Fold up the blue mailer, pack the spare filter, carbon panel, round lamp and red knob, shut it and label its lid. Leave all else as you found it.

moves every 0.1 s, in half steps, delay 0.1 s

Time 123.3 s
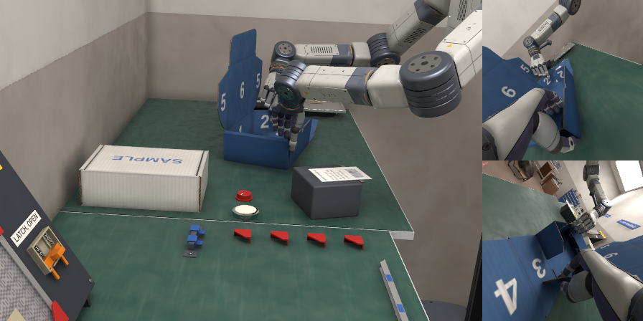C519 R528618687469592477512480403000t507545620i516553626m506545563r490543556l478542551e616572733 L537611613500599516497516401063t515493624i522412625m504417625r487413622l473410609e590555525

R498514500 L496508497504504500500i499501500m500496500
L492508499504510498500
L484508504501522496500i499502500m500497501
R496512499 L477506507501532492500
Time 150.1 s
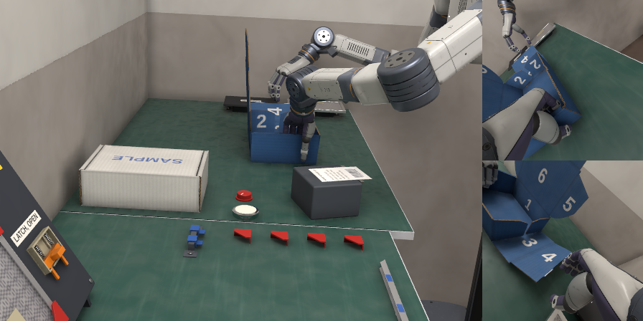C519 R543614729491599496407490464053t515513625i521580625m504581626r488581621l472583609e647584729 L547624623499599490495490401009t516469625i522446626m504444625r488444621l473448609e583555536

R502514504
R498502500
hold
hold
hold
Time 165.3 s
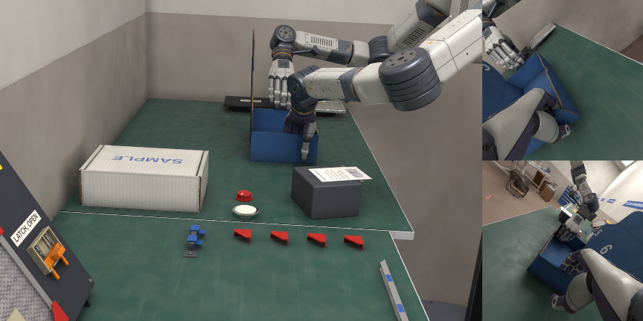C519 R538608690498598483500483402052t515514624i521581626m504580623r487581622l472582610e614574729 L547624623499599490495490401009t515468625i521445626m504444626r488444621l473448609e583555536

R500500502m499501505 L496500502t500502500i500498500m500498500r500498500l500498500
R500488502 L496498502t500504500i500494500m500495500r500495500l500495500
R502470500506504497500 L498488500t500510500i500485500m500489500r500491500l500484500
R508450497506512499500i500500499 L500474500t500521499i500480500m500479500r500479500l499477500
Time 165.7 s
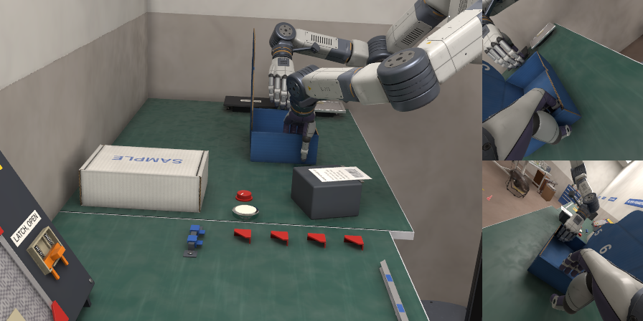C519 R538606691500599485500485401052t515514624i521580626m503581628r487581622l472582610e614574730 L547623623499599489495489401015t515471625i521442626m504441625r488440621l473445609e583555536

R514448496506516499500m500499497 L500456500t500529499i500475499m500475500r500473501l499469500
R516462498506518499500m501499497 L500436500t500522499i500476499m500474500r500477501l498474498
R512478499504514500500 L500420500i500482499r500485500l501484498
R506488499502510500500 L498412500r500491499l501492497
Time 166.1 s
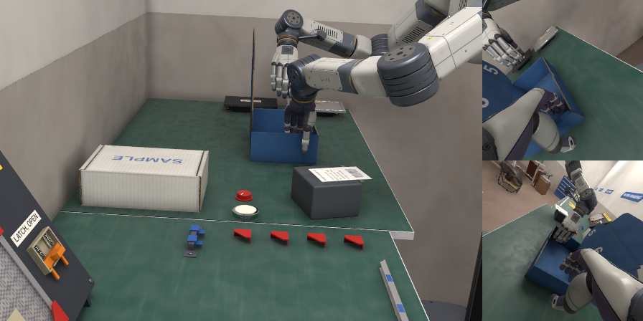C519 R541597690499599489489489401051t515514624i521580625m504580626r487581622l472582610e617573733 L547613623499599490495490401071t515498624i521413626m504412626r488413623l471410609e581550534

R504496500 L500432500l501495498
L500464500
R500500500
hold
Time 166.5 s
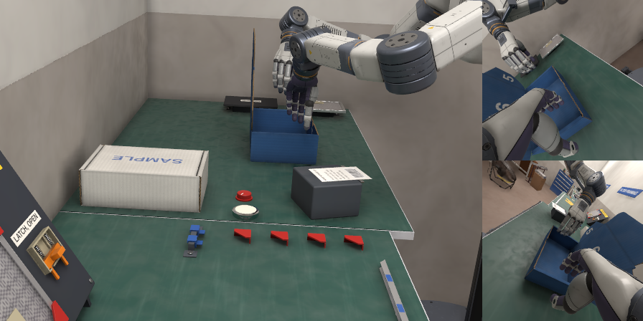C519 R542596690499599490486490402051t515514624i521580625m504580626r487581622l472582610e618573733 L547601623499599490495490401079t515500624i521406625m504407626r488406622l473405607e580546532

hold
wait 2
Rt500498501i500503500m500501500
Rt500487501i500516498m500509499r500504500l500501499
Rt500469496i500534492m500526495r500517498l499510497
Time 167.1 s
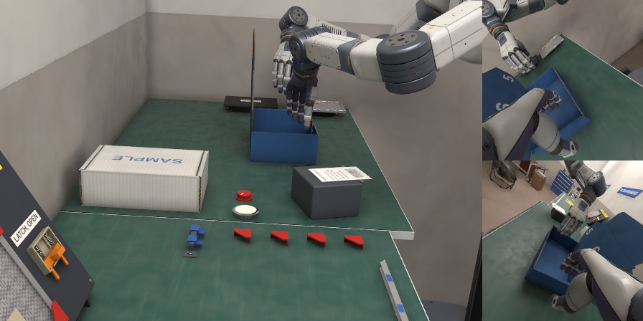C519 R541596690499599490486490402054t515512624i521581625m504581626r487581622l472582610e618573733 L547601623499599490495490401079t515500624i521406625m504407626r488406622l473405607e580546532

Rt500458486i500542484m500536490r500532493l499523491
Rt501466484i500531486m500540484r500540486l497534482
Rt500478485i500519489r501530488l498532477
Ri500508495
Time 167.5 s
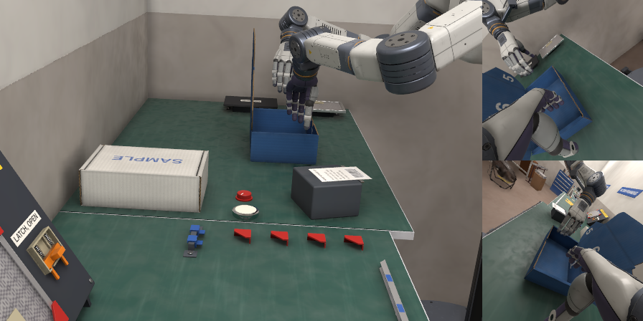C519 R541596690499599490486489402096t515470612i521624611m504622614r487617613l470611597e618573733 L547601623499599490495490401079t515500624i521406625m504407626r488406622l473405607e580546532

Rt500496496r500509494l500509490
hold
R505502511500514500500t500501501i500498502m500499501r500501499l500499501 L492502487500494500500
R514508529500540498500t500505503i500496502m500498501r500499501 L477506465502484502500e513492472
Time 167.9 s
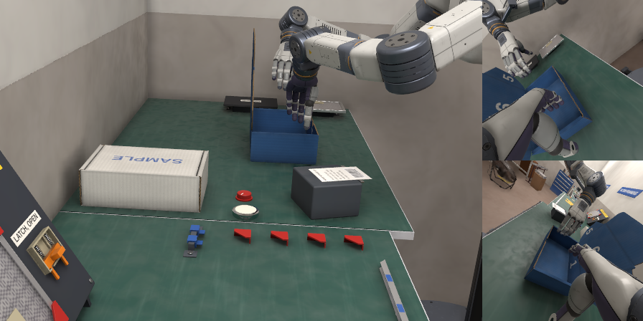C519 R541596690498599490485489402096t515464606i521630607m504630609r487630605l469625583e619573734 L547601623499599490495490401079t515500624i521406625m504407626r488406622l473405607e580546532

R521510542500558496500t500502501i500498501m500499500 L469508445502478502500
R524510545500566496500m500499501e582518514 L468506437502474502500
R522510546500566498500t500499500i500501500 L468506437502474502500
R520512546500564498500 L468508437502474502500
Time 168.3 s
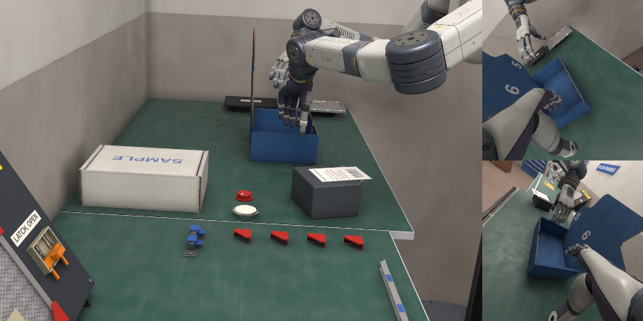C519 R545598699497599490447490416096t515467608i521627609m504628610r488629606l469623585e636577737 L540603613500600491511491401079t515500624i521406625m504407626r488406622l473405607e585544524

R520512546500564496500 L468508437502474500500
R520512546500564496500 L470508439502472500500
R522512544501564496500e560522476 L472508437500472502500
R522512544501564496500 L474506437500472502500
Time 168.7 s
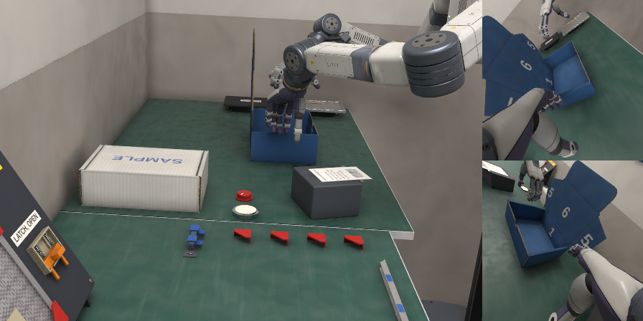C519 R550600708495600492415491449096t515466609i521627609m504628610r488629606l469623585e650580735 L534605600501600493530493405079t515500624i521406625m504407626r488406622l473405607e591544517

R522512546501566496500 L472506435502472502500
R520512544500564496500 L474508437502472502500
R520512544500564496500 L474508437500472502500
R522512544501564496500 L476506436500472502500
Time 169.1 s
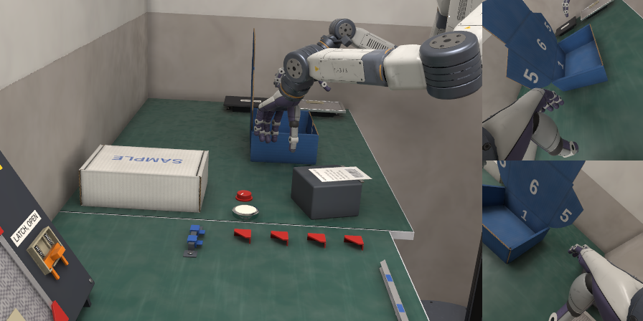C519 R554602718494600494400494493096t515466609i521627609m504628610r488629606l469623585e658585727 L528606587501600494549494413079t515500624i521406625m504407626r488406622l473405607e596543511

R522512546501566496500e513528442 L476508435502472502500
R520512544500564496500e502528439 L478508434502472502500
R520512544500564496500 L476508435502470502500
R520512544501564496500 L476510435502470502500
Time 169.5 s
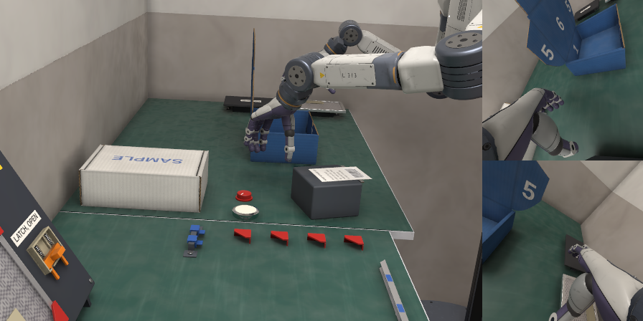C519 R559605727494600496408496539096t515466609i521627609m504628610r488629606l469623585e660590715 L523607573501600496566496425079t515500624i521406625m504407626r488406622l473405607e601541507

R518512544501564496500 L476512436502470502500
R518514544499564494500 L478512436500470502500e512490486
R520514544499564494500 L476510436500470502500
R517512542501564494500e464510470 L476510436502472502500
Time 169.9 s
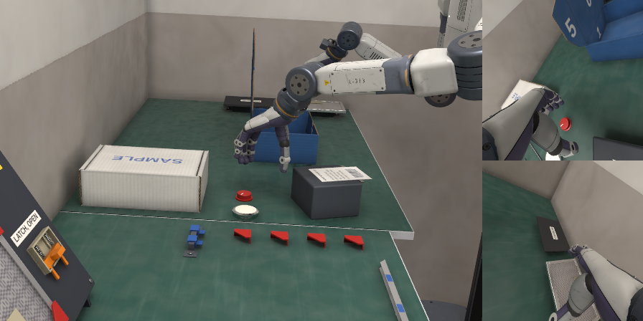C519 R563607737496600498435499576096t515466609i521627609m504628610r488629606l469623585e655594706 L518610560501600497581498441079t515500624i521406625m504407626r488406622l473405607e604540504

R518512544501564496500e468500498 L478514436502470502500
R518512544500564496500e466498504 L476514438502470502500
R520512546500564496500e457500493 L476516438502472502500
R518512544499564494500e448500484 L474516437502472502500
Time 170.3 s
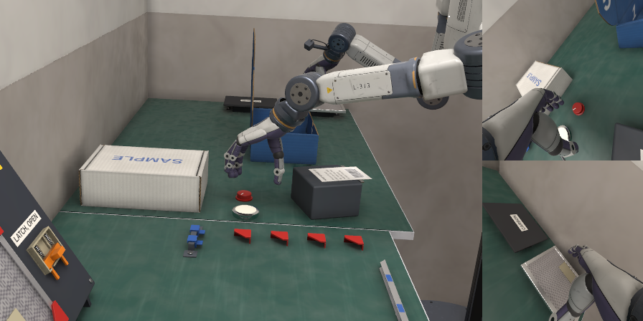C519 R567610746498600500476500597096t515466609i521627609m504628610r488629606l469623585e648595704 L513612547500600500591499459079t515500624i521406625m504407626r488406622l473405607e606540503

R514510533500550496500e456500489 L480516450500476500500
R506504515500526498500 L489506475
hold
hold
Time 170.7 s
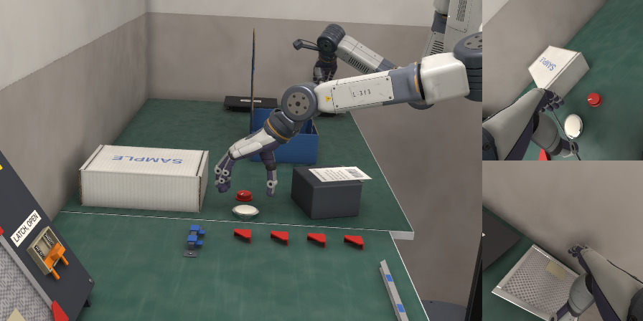C519 R570611752500600500505500600096t515466609i521627609m504628610r488629606l469623585e642595703 L510615539500600500596500471079t515500624i521406625m504407626r488406622l473405607e606541503

L502500502
R498504500
R494526499500496500500
R492546497e519500506
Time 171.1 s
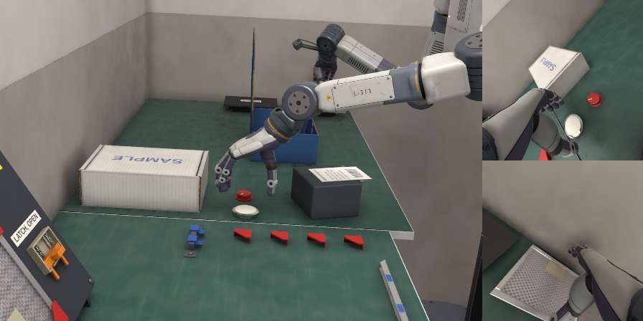C519 R570612752500600500505500600096t515466609i521627609m504628610r488629606l469623585e643595702 L510615539500600500596500471079t515500624i521406625m504407626r488406622l473405607e606541503

R496552497500496500500e525498519
R500546498e520498516
R500536500e512500502
R500524500
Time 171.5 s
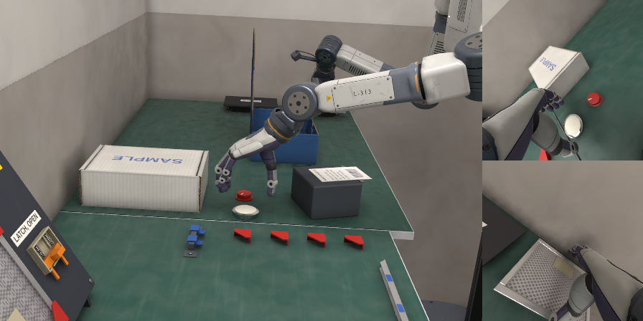C519 R569622752500600500503500600096t515466609i521627609m504628610r488629606l469623585e646594705 L510614539500600500596500471079t515500624i521406625m504407626r488406622l473405607e606541503

R500512500
hold
hold
Rt500503503i500494505m500494505r500494505l501497504
Rt500510508i500488509m500488509r500488509l502492509
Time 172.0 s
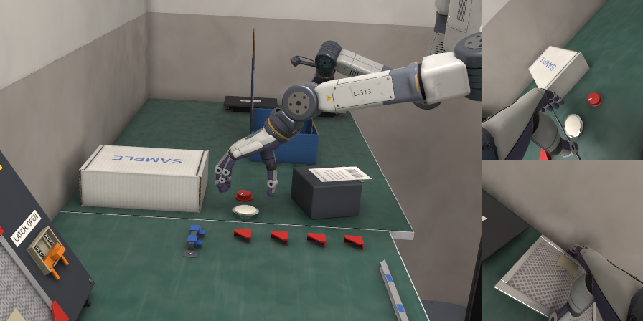C519 R569624752500600500503500600096t515467609i521627610m504627611r488628607l470623586e647595704 L510614539500600500596500471079t515500624i521406625m504407626r488406622l473405607e606541503

Rt500512508i500487509m500488509r500488509l502493508
Rt500510506i500487508m500488508r500488508l502491508
Rt500501502i500498501m500500499r500499500l501494505
Rt500503501i500497501m500500498r500499500
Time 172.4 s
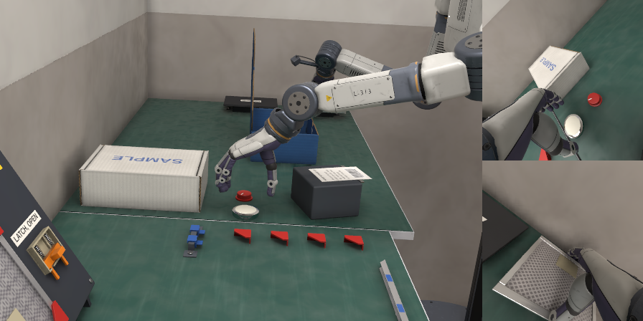C519 R569623752499600500503500600096t516471614i521617618m504616620r488616616l472613596e647594704 L510614539500600500596500471079t515500624i521406625m504407626r488406622l473405607e606541503

Rt500509504i500496501m500500498
Rt500511504i500493502m500497500r500501500
Rt499510504i500489505m500493503r500499500l500498502
Rt498510505i500487506m500491504r500498501l500496503
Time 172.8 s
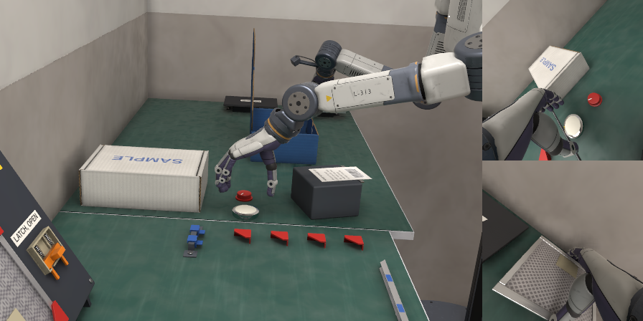C519 R569624752500600500503500600096t516476616i521619616m504618617r487619615l472611597e647595704 L510615539500600500596500471079t515500624i521406625m504407626r488406622l473405607e606541503

hold
Rt498510504
Ri500489505m500493502
hold
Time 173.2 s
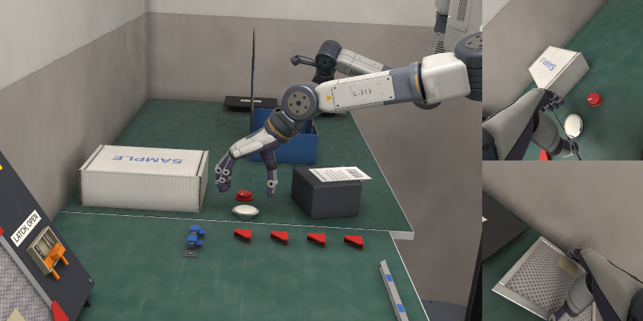C519 R569623752499600500503500600096t516476617i521618617m504617619r488618615l472607600e647595704 L510615539500600500596500471079t515500624i521406625m504407626r488406622l473405607e606541503

R496490486500496500500
R489464461502488502500
R480450434504480503500t497508503i500486506m500491503r501497501
R473456413505470505500e507502491
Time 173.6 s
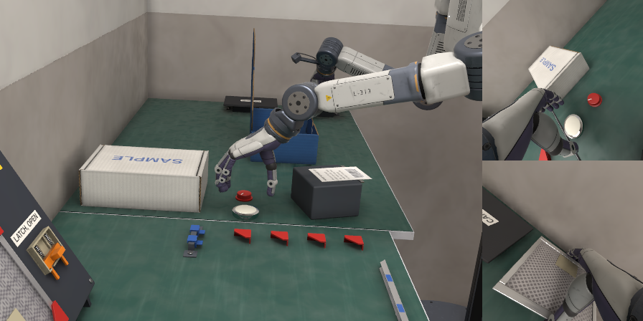C519 R566618745498600501495498600096t516477617i521619617m504618619r488618615l472607600e647595703 L510614539500600500596500471079t515500624i521406625m504407626r488406622l473405607e606541503

R470468403507464505500e512500502
R468472403507462505500e510500503
R468474405507462507500e505498509
R469474409505462507500e501498510
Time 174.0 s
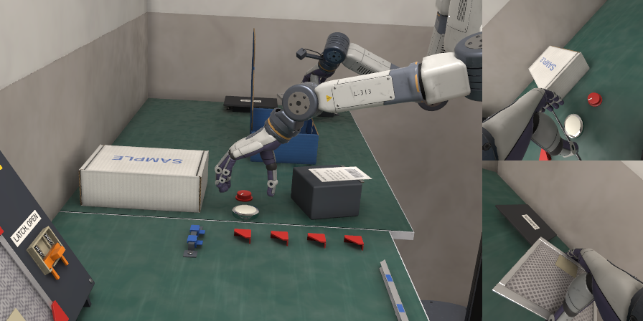C519 R560611725493600506469492595096t515476617i521618617m504617620r488618615l472607600e649595703 L510614539500600500596500471079t515500624i521406625m504407626r488406622l473405607e606541503

R471474409505462507500e497498504
R471474413505462505500t498508503i499487505r500498501
R471476415505462505500
R471478417505462507500
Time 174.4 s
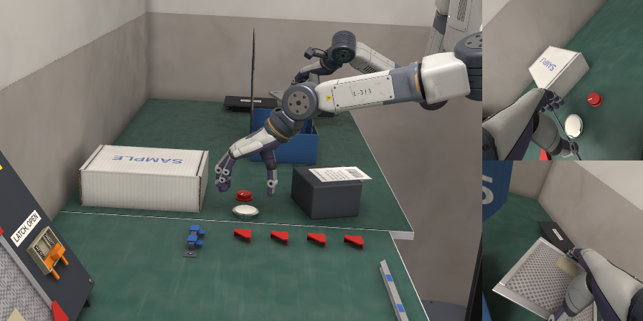C519 R553606707487599507445487583096t515476617i521618617m504617620r488618615l472607600e647595703 L510614539500600500596500471079t515500624i521406625m504407626r488406622l473405607e606541503

R474480419505462507500
R474480421507462507500
R474482421507462507500t497507502m501492502r500497501
R474484423505462507500
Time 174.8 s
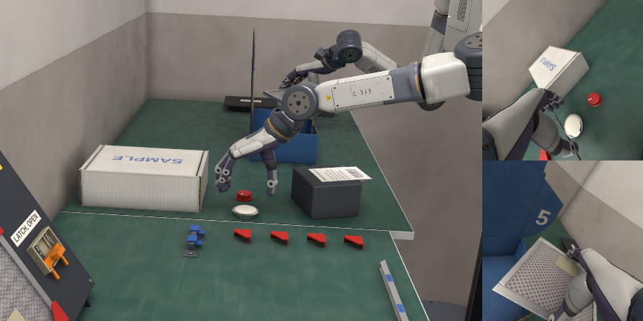C519 R547602690480598508426480564096t515476617i521618617m504617620r488618615l472607600e645595702 L510615539500600500596500471079t515500624i521406625m504407626r488406622l473405607e606541503

R476486424505462507500
R477488426505462507500
R477492426507462505500
R477494426507462505500
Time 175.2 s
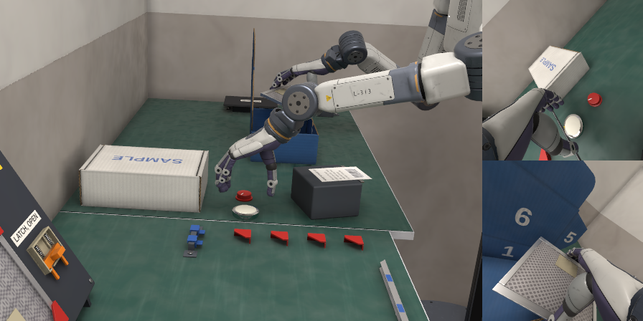C519 R542600674474596506412474540096t516476617i521618617m504617620r488618615l472607600e641595702 L510614539500600500596500471079t515500624i521406625m504407626r488406622l473405607e606541503

R479496428505462507500
R479498428505462507500
R479500430505462507500
R479502430505462507500
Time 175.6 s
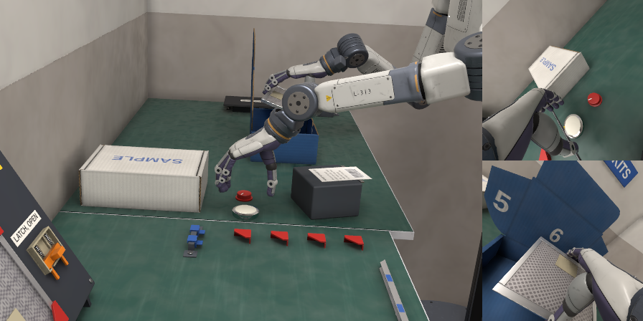C519 R536599657467595502406467510096t516476617i521618617m504617620r488618615l472607600e636594702 L510614539500600500596500471079t515500624i521406625m504407626r488406622l473405607e606541503

R483502446505470505500
R491500473t497505501m500491502
R499500492500496500500
hold
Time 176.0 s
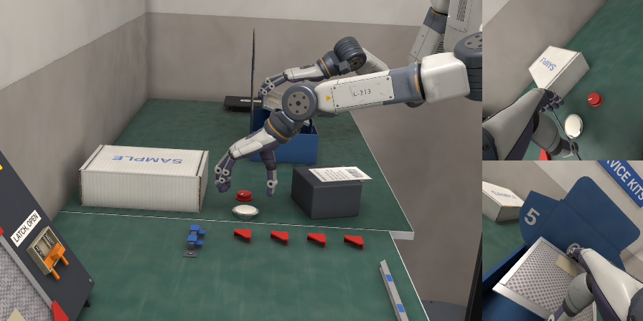C519 R535599652466594501406466500096t516477617i521618617m504617620r488618615l472607600e633593703 L510615539500600500596500471079t515500624i521406625m504407626r488406622l473405607e606541503

hold
R496540500498500498500
R494578501499500494500
R494592501500500486500e504500501
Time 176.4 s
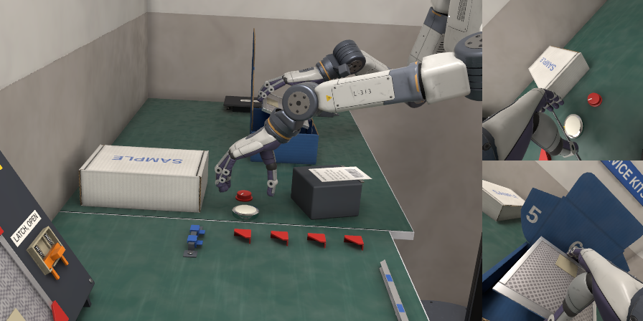C519 R534607652468595500405468500096t516477617i521619617m504617620r488618615l472607600e635593703 L510615539500600500596500471079t515500624i521406625m504407626r488406622l473405607e606541503

R494578499499500478500
R492568501500500470500
R494560499500500468500
R496546499501500472500t495504501i500486505
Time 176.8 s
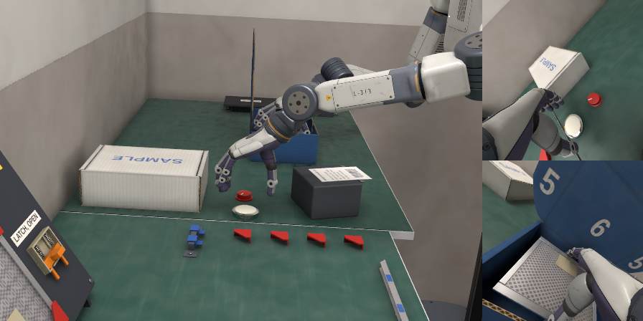C519 R534624652489599500401489500096t516477617i521619617m504617620r488618615l472607600e630593701 L510615539500600500596500471079t515500624i521406625m504407626r488406622l473405607e606541503

R498536500499500476500
R498520500
R500508500500500496500
R500500500
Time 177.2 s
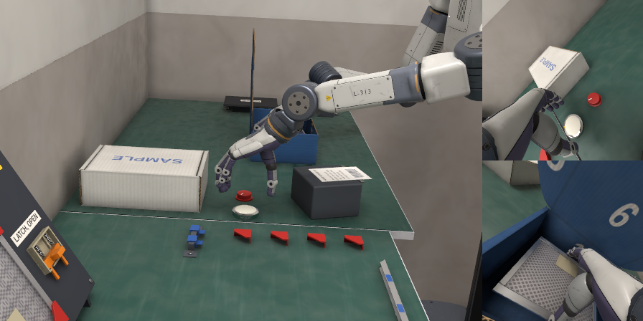C519 R534627652497600499400497500096t515477617i521618617m504617619r488618615l472607600e627592699 L510615539500600500596500471079t515500624i521406625m504407626r488406622l473405607e606541503

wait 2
Rt498503501i500493503m500495501r500498501
Rt501500500i500500501m500500501r500500501
Rt500498499i500502499m500502499r500502498l500502498
Rt500496497i500503497m500504497r500503497l500504497
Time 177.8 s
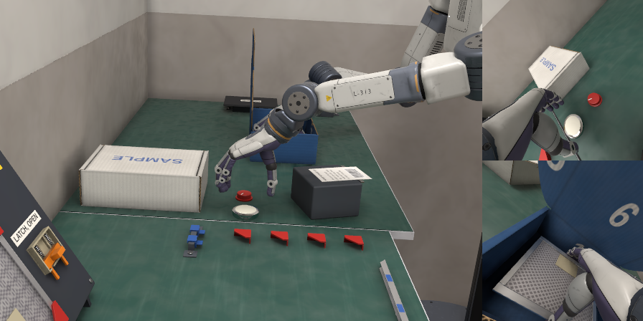C519 R534627652497600500400497500096t516476617i521620616m504619619r488619615l472607600e627592699 L510615539500600500596500471079t515500624i521406625m504407626r488406622l473405607e606541503

Rt501495497i500503496m500504496l500505496
Rt499496498i500502498m500503497r500503498
Rt498496497m500504497r500501499
Rt497495496m500505497
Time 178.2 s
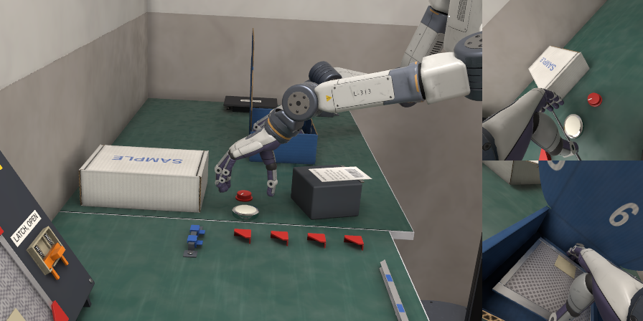C519 R534627652497600500400497500096t515474616i521623613m504619617r488622612l472612596e627592699 L510615539500600500596500471079t515500624i521406625m504407626r488406622l473405607e606541503

R500492500500500502500t497495496m500506497
R500480500501500506500t501494495
R500478500501500508500t502493495m500507497
R502486500t503492495
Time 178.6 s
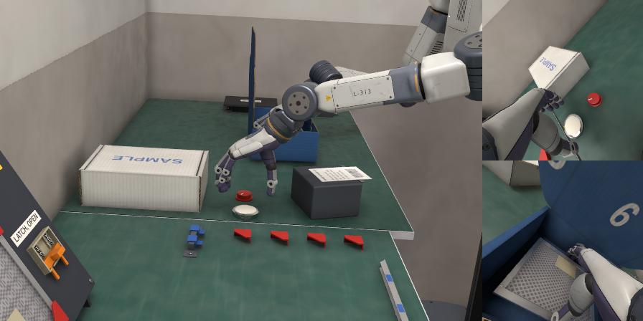C519 R533625652495600500400495500096t512475615i521623613m505619617r487622611l472612596e628592700 L510615539500600500596500471079t515500624i521406625m504407626r488406622l473405607e606541503

Ri500498501m499504498r500497503l499503498
Rt501497498i500496502m499500499r500494505l499500500
Rt500499499i500495502m499500500l500499501
R500492500500500504500i500498501r500497502l500499501
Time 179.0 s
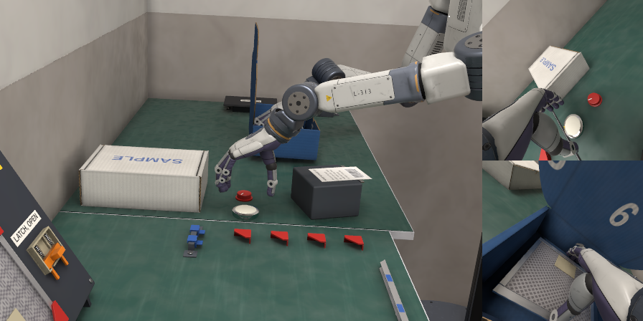C519 R534624652493600500400493500096t514474615i521620615m504618617r488618615l472614595e628592700 L510615539500600500596500471079t515500624i521406625m504407626r488406622l473405607e606541503

R504454500499500522500t500500501i500501499m500501500r500502498l500501499
R508412501499500538500i500506496m501504497r500507494l500504496
R510390501501500538500t501499500i500505497m500504497r500508494l499506494e523502521
R511392507499504528500t501497498m500504497l499506494
